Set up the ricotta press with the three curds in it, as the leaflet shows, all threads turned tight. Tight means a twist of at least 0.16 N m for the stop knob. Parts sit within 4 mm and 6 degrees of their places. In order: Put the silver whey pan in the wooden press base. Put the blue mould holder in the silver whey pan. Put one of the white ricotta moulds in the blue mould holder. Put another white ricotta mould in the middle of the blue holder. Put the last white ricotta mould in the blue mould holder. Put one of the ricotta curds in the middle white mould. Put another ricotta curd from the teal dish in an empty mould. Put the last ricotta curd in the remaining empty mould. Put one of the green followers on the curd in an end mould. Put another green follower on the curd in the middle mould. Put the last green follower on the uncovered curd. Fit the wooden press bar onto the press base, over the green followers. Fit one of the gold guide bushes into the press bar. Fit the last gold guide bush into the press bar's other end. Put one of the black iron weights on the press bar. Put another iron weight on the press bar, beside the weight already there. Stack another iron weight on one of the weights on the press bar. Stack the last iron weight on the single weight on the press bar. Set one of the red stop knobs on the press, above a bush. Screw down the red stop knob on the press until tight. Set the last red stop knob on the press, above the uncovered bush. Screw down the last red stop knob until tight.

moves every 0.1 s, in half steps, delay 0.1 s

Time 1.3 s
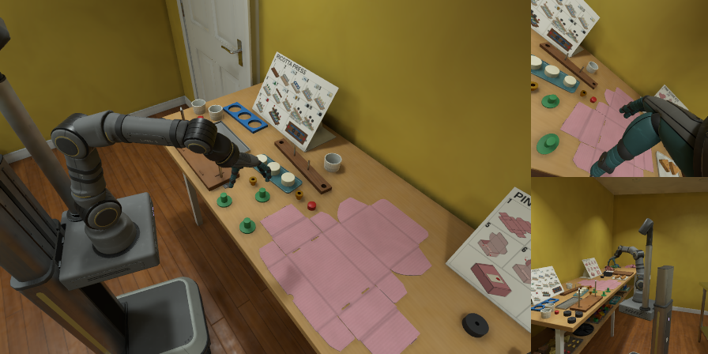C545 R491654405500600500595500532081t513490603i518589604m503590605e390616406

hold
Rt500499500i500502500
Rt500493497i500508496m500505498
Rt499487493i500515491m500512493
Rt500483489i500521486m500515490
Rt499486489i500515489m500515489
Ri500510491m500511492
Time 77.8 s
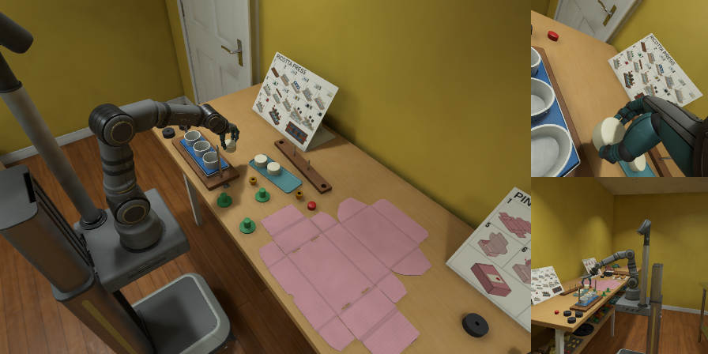C545 R465693495501600500554500584043t513510605i520565605m505566606e408616416

R372506557500480503500t499505499i500498500
R385508550501484502500
R400510541501488502500
R426514529
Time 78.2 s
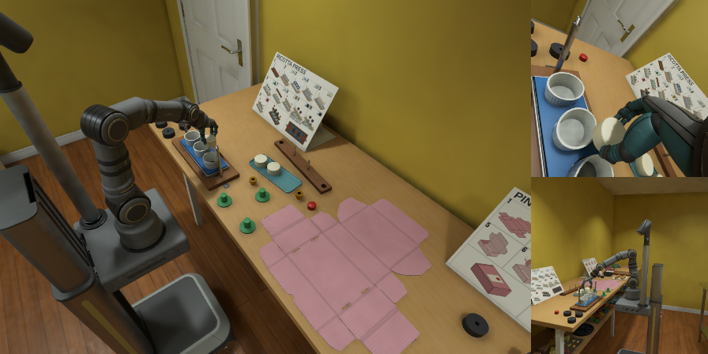C545 R445694504500600500544500590043t513510604i520565605m505566606e403615416

R455520517
R478520507
hold
hold
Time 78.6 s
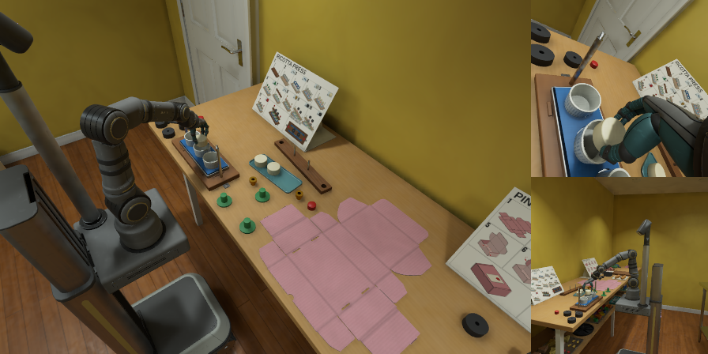C545 R437697507500600500542500591043t513510604i520565605m505566606e403615417

hold
hold
hold
hold
R503498500
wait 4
R502504499
R502508499
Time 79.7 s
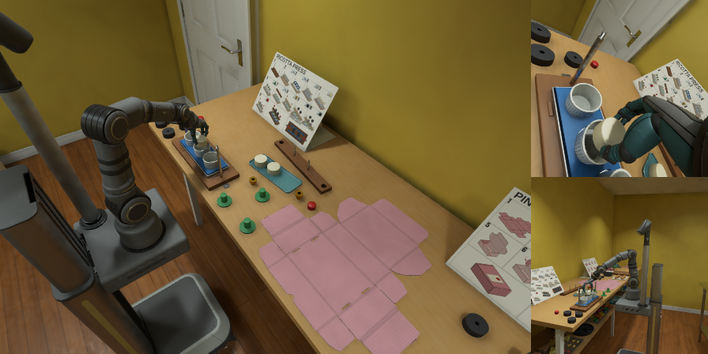C545 R437697508500600500542500591043t513510604i520565605m505566606e403615417

R502512499
R502512499
R502512499
R502512499498500501500
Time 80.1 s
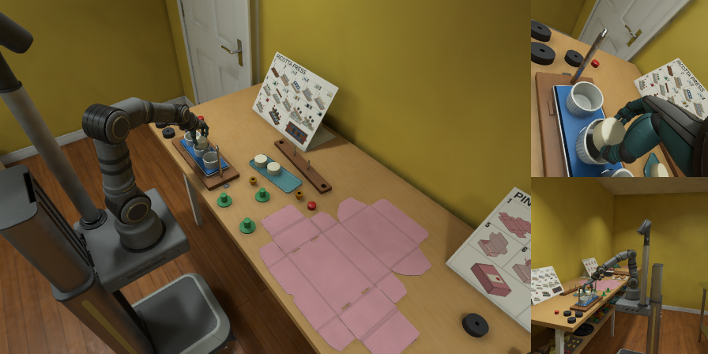C545 R437699508500600500542500591043t513510604i520565605m505566606e404616418

R502514499
R502514499
R502514499
R502512499
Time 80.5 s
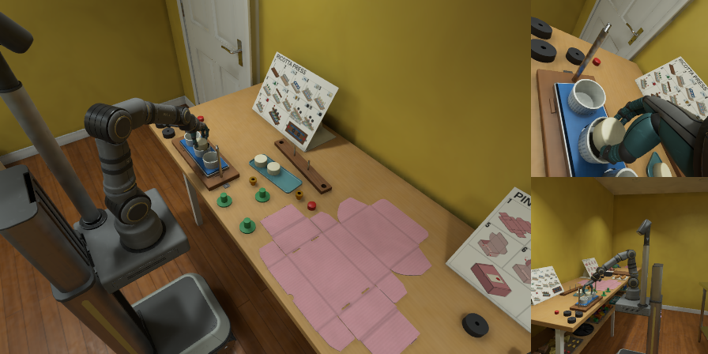C545 R437701508499600499542501591043t513510604i520565605m505566606e405616419

R502510499
R502508499
hold
hold
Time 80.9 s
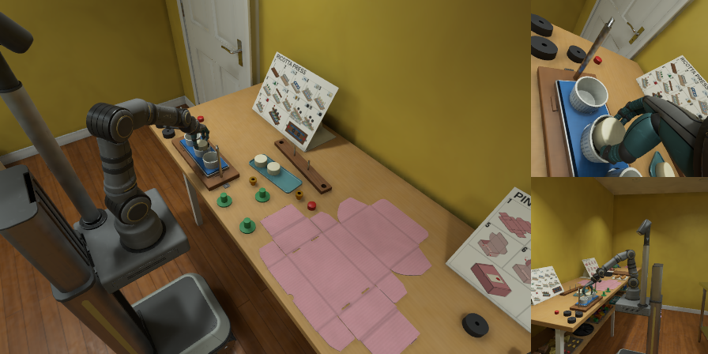C545 R437703507499600499542501591043t513510604i520565605m505566606e405616419

hold
Rt500503500
R502496499t500501500i500499500m500499500
Rt500499500i500501500m500501500
R502494499t500499500i500502500m500502500
R504486499500502500500t500498500i500503500m500502500
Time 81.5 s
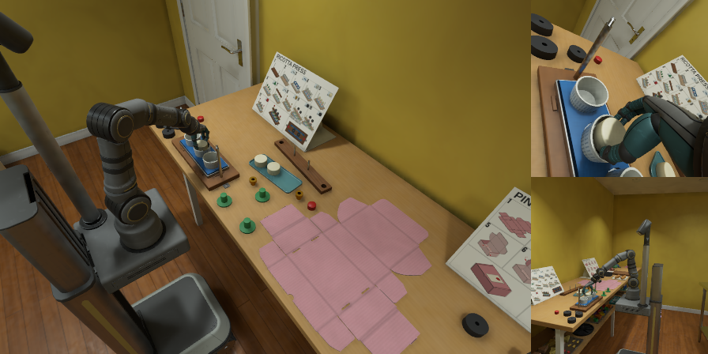C545 R437703507499600499542501591044t513509604i520565605m505566606e405616419

R510478497500504500500t500498500i500503500m500503500
R530474493500508500500t500495500i500507500m500507500
R552474486500512500500t500492500i500510500m500510500
R583478477500518500500t500494500
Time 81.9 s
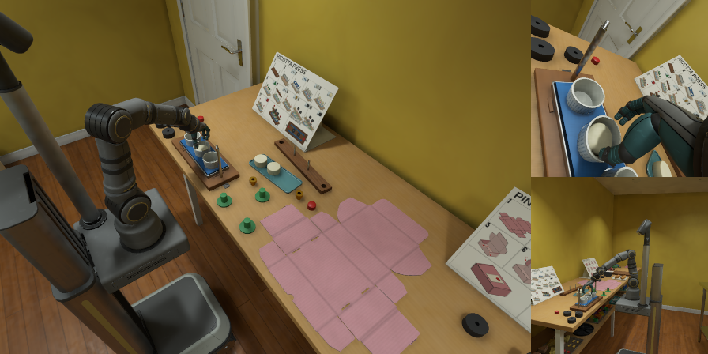C545 R438700507499600499544501590051t512507604i520570605m506570606e404616418

R607482469500524500500i500504500
R625492466500530500500
R632500462500534500500
R635508463502538499500
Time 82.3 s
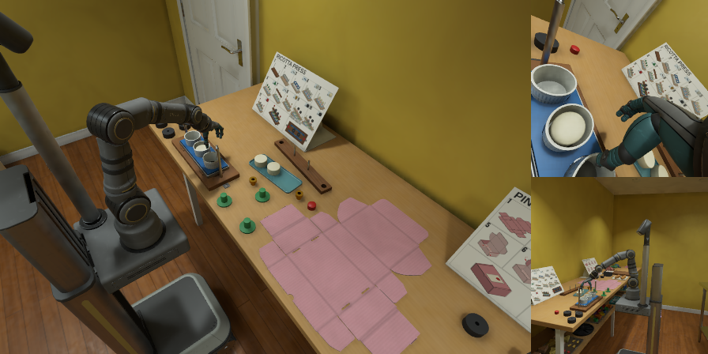C545 R453697503499600499554501584064t512501604i520578605m506578606e407616418

R634512461502538499500
R632518462502538499500
R632522462499538498500
R632528462499538498500
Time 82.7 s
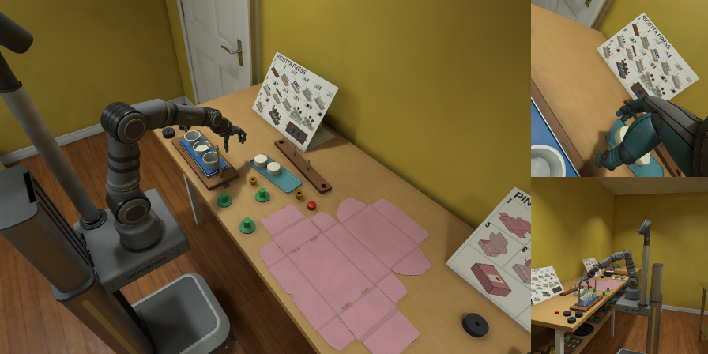C545 R474699497499600500571501571065t512501604i520578606m506578606e414618422

R631530463499536498500
R625534463500532497500
R617534466500528497500
R598532471502522499500
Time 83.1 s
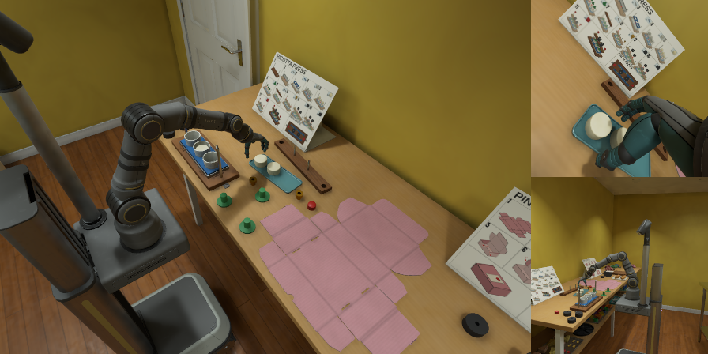C545 R495704491499600500584501555065t512501604i520578606m506578606e423622427

R577528476
R551526484500508500500
R530526490
R512518496
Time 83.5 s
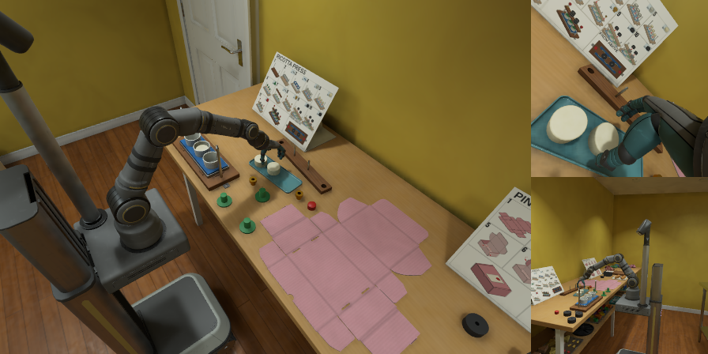C545 R509709487499600500589500547065t512501604i520578606m506578606e431627430

hold
hold
hold
R500500500
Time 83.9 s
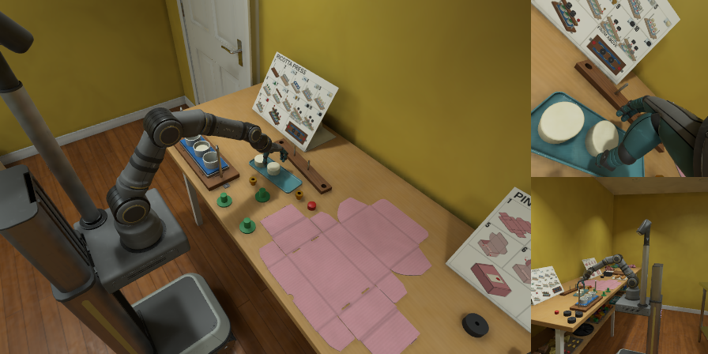C545 R511711487500600500589500546065t512501604i520578606m506578606e432629431

hold
hold
R498500501
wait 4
R500510497
R500520497
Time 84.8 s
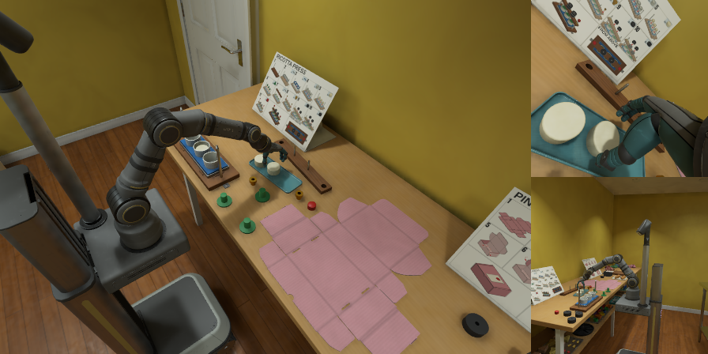C545 R510711487500600500589500546065t512501604i520578606m506578606e432629431

R500528497
R502526499
R502522499
R502516499
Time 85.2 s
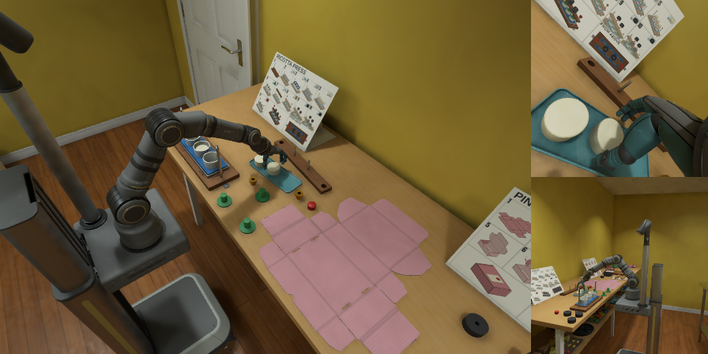C545 R510715487500600500589500546065t512501604i520578606m506578606e433629432

R500510497
hold
hold
hold
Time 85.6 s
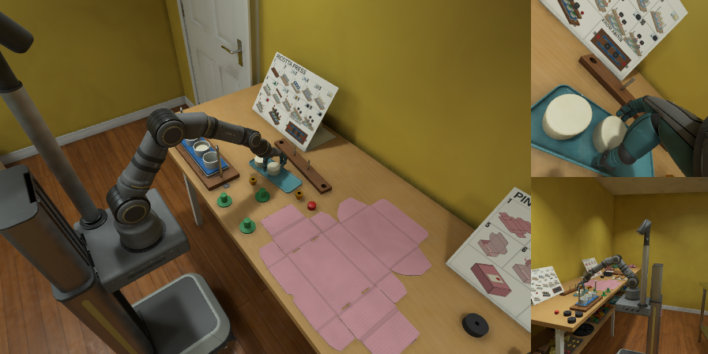C545 R510717487500600500589500546065t512501604i520578606m506578606e434630433

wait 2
Rt500507500i500495500m500495500
Rt500512500i500490500m500489500
Rt500513500i500489500m500488500
Rt500501500i500501500m500499500
Rt500504500i500501500m500500499
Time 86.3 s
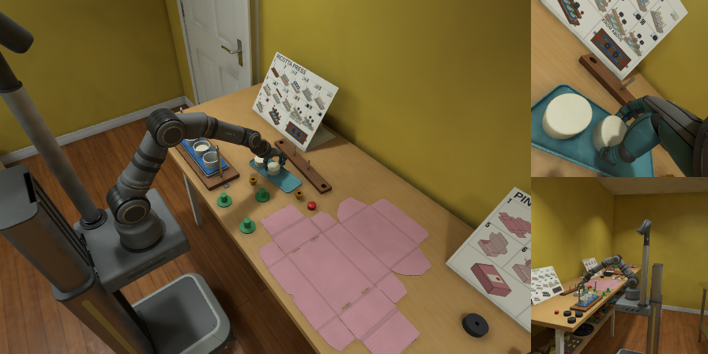C545 R510717487500600500589500546049t512509604i520570606m506570606e434630433

R500500500
Rt500506500i500497500m500497499
R500498500
R500486500m500496500
R499470498t501505500i500497500
R488452497502496499500
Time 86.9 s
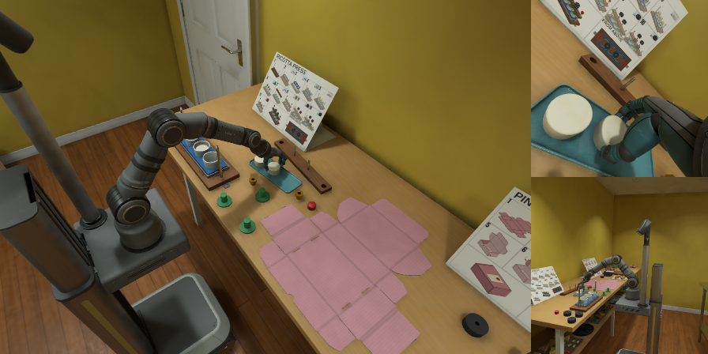C545 R510717487500600500589500546048t512510605i520570606m506570605e434630433

R468438494502492499500
R444428495500486500500
R418424497500478500500
R397428503498472501500
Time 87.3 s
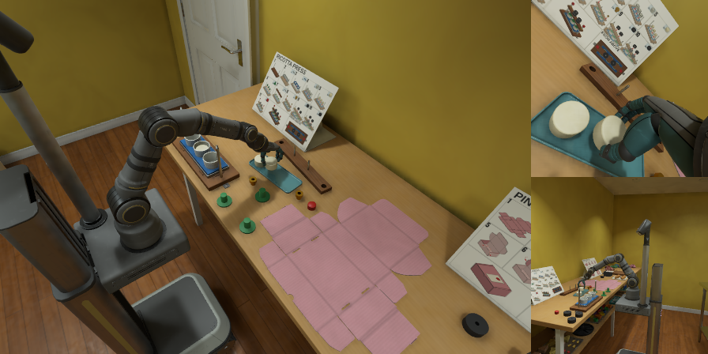C545 R506708486500600500587500549046t513511605i520570606m506570605e429625429

R383436508500468500500
R375448514498464501500
R372458520498462501500
R369468519498462501500
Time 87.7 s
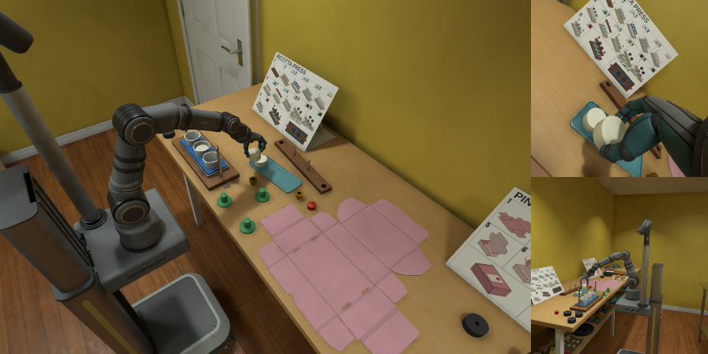C545 R489697487501600500578499563046t513511605i520569606m506569605e417618420

R367476521498464501500t499505499i500497499m500496499
R368486518501466502500
R371496513501470502500
R388506505501476502500
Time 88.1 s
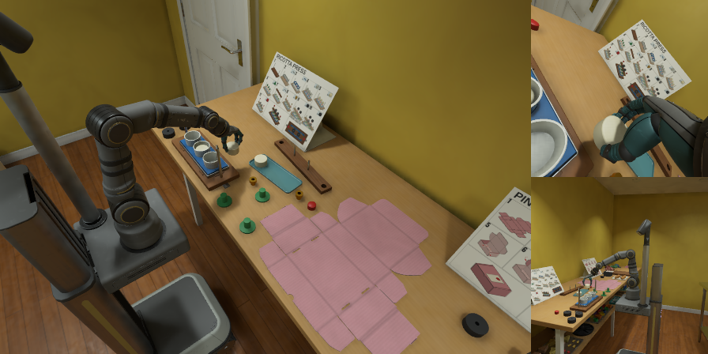C545 R467693490501600500564500577045t512511604i520568605m506569605e405615415

R409512496498484501500
R437518493498490501500
R461524492
R482522493
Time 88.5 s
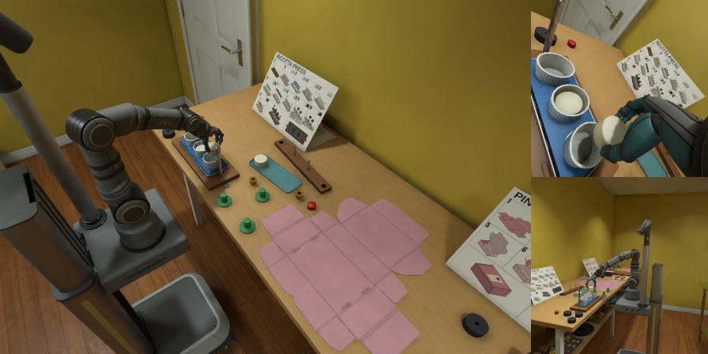C545 R451694491501600500555500584044t512512604i520568605m506568605e396615410

R495514496
Rt501505500
hold
hold
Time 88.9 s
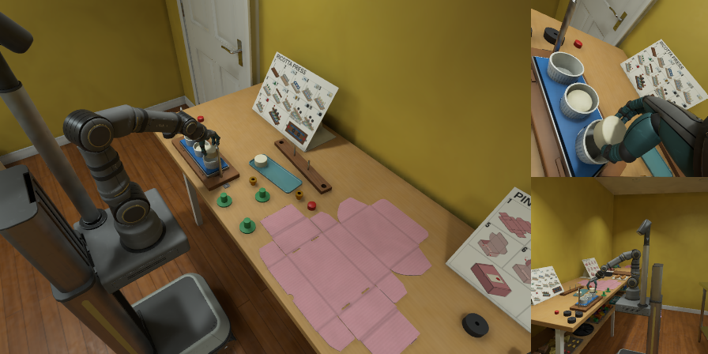C545 R448697490500600500554500584044t512512604i520568605m506568605e396615410

hold
hold
hold
R504500499
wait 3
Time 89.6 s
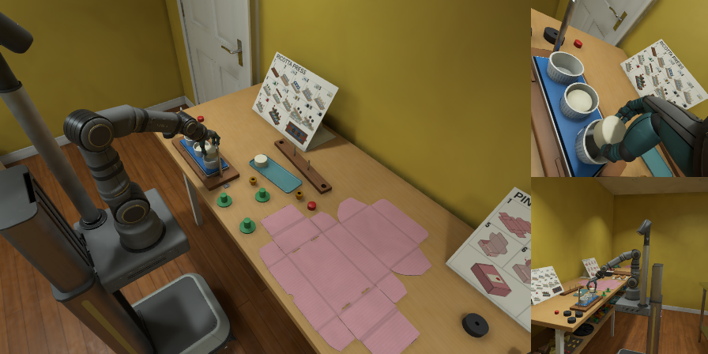C545 R449697490500600500554500584043t513512604i520568605m506568605e396615410

hold
R502502499
R500506497497500502500
R499510496
R499512496496500501500
R500514497
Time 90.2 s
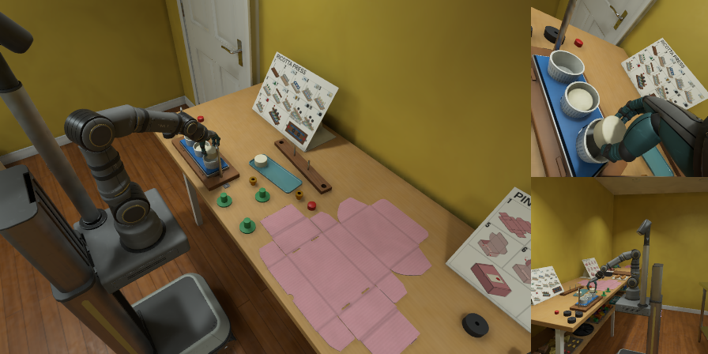C545 R449698490500600499554501584043t513512604i520568605m506568605e396615410

R502514499
R502514499
R502514499
R502514499
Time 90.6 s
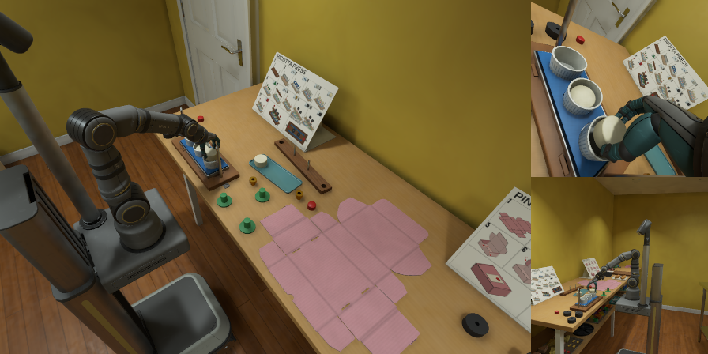C545 R448700489500600497554502584043t513512604i520568605m506568605e397615411

R503512500
R503510500
hold
hold
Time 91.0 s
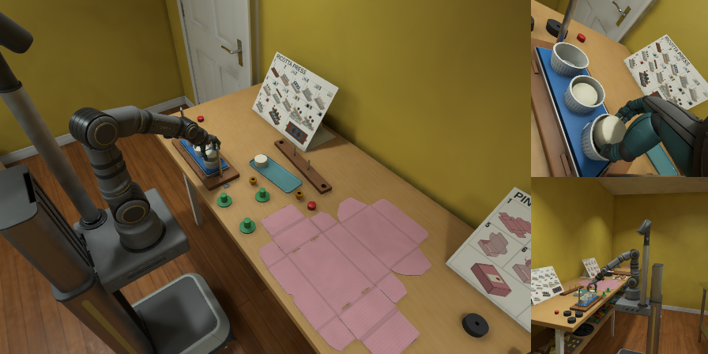C545 R449703489500600497554502584043t513512604i520568605m506568605e399615412

hold
R502498499i500497500
Rt500502500i500499500m500499500
R502496499t500499500i500501500m500501500
R503494500t500499500
R504484502t500498500i500502500m500502500
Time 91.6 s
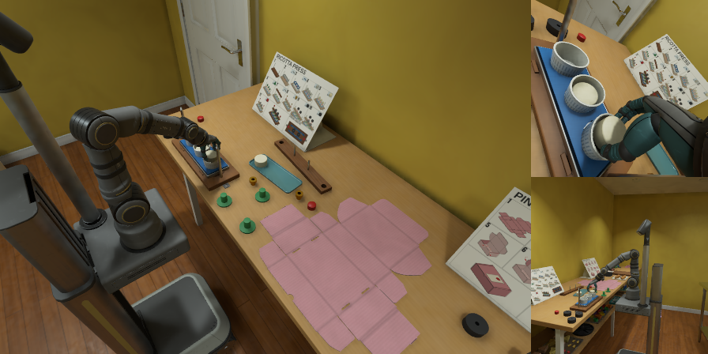C545 R449703489500600497554502584045t513511605i520569605m506569605e399615412

R511476504t500498500i500503500m500503500
R532470513501502502500t500495500i500504500m500504500
R560472522501506502500t500491500i500508500m500508500
R595482529501516502500i500506500m500506500
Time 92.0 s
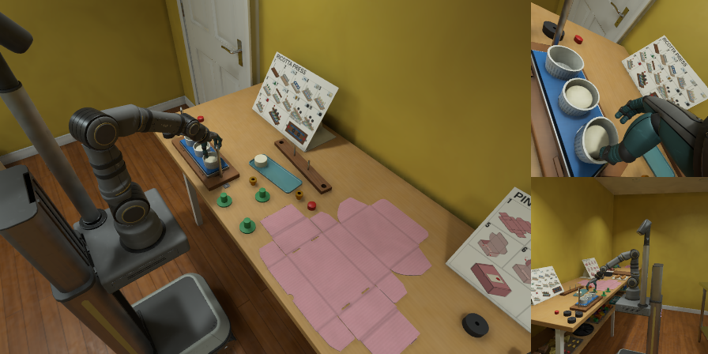C545 R451699491500600498554502584052t512508605i520572605m506573605e398615412

R623492530502526499500
R639510525502536499500
R647522521503542498500
R645536518503542498500
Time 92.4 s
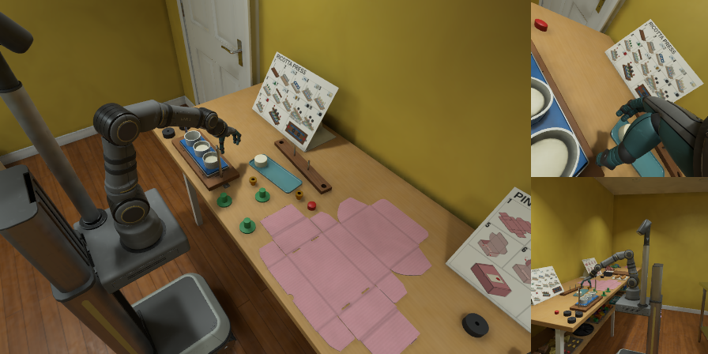C545 R470698495499600498566502575063t512502605i520577605m506578605e410616418

R638544516503540498500
R620548512503530498500
R596548510502522499500
R563544507
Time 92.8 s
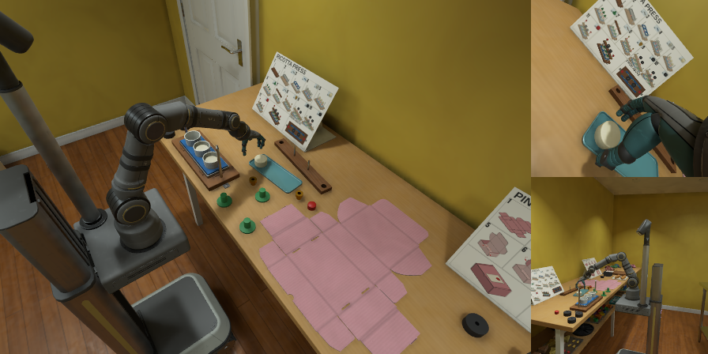C545 R491705498499600500580501560064t512501605i520577605m506578605e423622427

R535538503
R516526501
hold
hold
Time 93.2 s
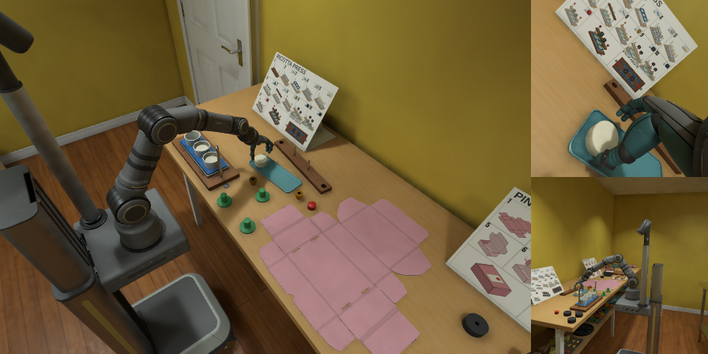C545 R498711499499600500582501557064t512501605i520577605m506578605e429627432

hold
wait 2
R500510500
R500520500
R502526499
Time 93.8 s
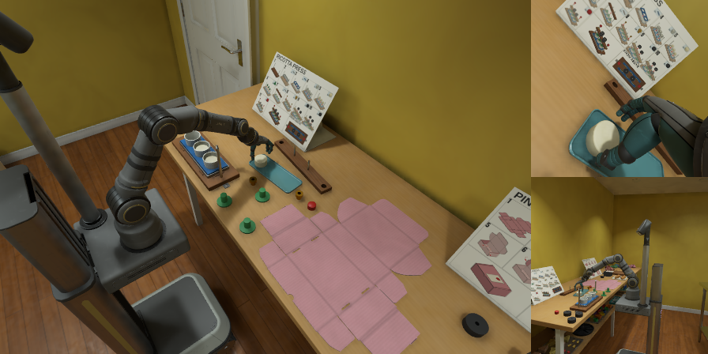C545 R497712499499600500582500557064t512501605i520577605m506578605e429627432

R502524499
R502520499
R500516500
hold
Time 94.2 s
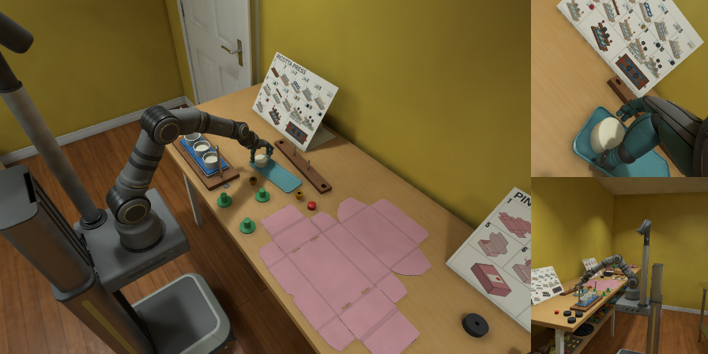C545 R498716499499600500582500557064t512501605i520577605m506578605e430628434

hold
hold
R500500497
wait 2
Rt500505500i500493500m499494500
Rt500511500i500487500m499489500
